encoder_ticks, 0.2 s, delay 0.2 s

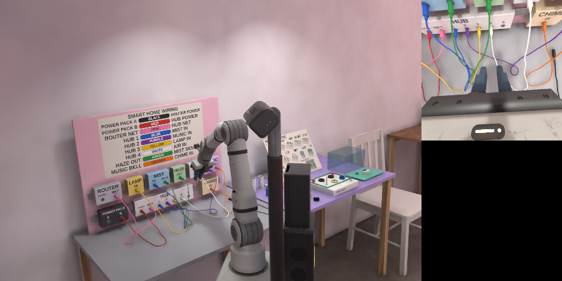R joints 55 7 111 16 34 -28, 395 -422 994, 40 -31 -86, -61 -79 0, 18. Torso joints 361. Base. Camera -231 1455 1691, 27 -93 -25, -96 -26 -6
2676,2126,3307,2225,2439,1730,18,361,0,0,2048

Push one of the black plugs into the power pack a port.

2845,2175,3276,2346,2484,1478,18,361,0,0,2048
